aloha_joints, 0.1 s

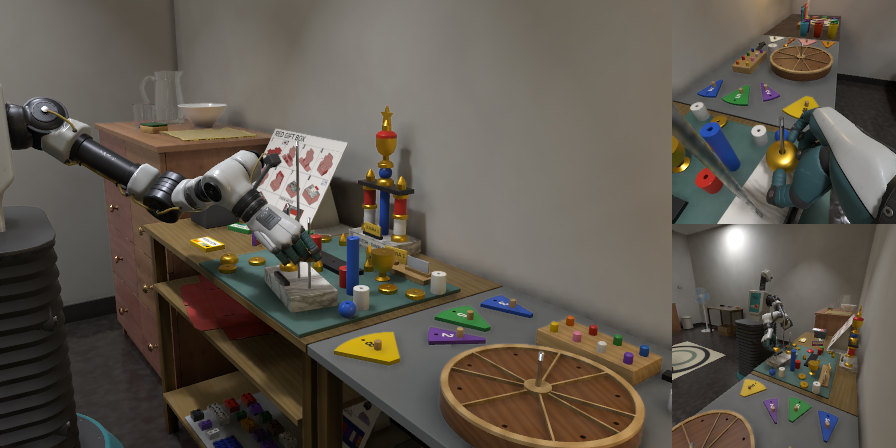R joints 154 135 73 -15 -70 23, -498 -583 830, 3 -59 -81, -100 -7 1, 24, tips 17 20 106, 16 74 107, 6 44 67, -10 42 59, -22 41 54. Torso joints 184. Base. Camera -1496 -52 1210, 83 -49 -27, -51 -86 0
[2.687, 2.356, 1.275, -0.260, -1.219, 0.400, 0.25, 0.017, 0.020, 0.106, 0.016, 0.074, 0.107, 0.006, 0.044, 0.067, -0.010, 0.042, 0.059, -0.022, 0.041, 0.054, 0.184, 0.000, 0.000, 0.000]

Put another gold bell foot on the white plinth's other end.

[2.745, 2.382, 1.224, -0.239, -1.117, 0.376, 0.09, 0.017, 0.023, 0.105, 0.018, 0.069, 0.106, 0.006, 0.044, 0.067, -0.010, 0.042, 0.059, -0.021, 0.041, 0.054, 0.184, 0.000, 0.000, 0.000]
